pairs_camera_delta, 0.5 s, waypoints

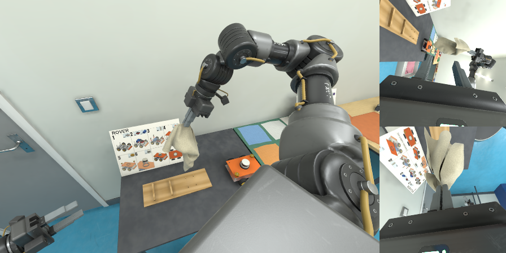R -11 -14 538, -43 72 55, 36 69 -63, 2. L -361 266 464, 71 -33 62, 14 -80 -58, 48. Base. Head -40 42. Camera 1639, 0 -74 -67

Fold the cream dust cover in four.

R: position x=-50 y=-1 z=+0 rotation rx=+0.0 ry=-3.5 rz=-2.7 grip=-2 | L: position x=+1 y=-2 z=+2 rotation rx=+0.0 ry=+0.4 rz=+0.3 | base forward=-8 left=+0 turn_left=-4.8
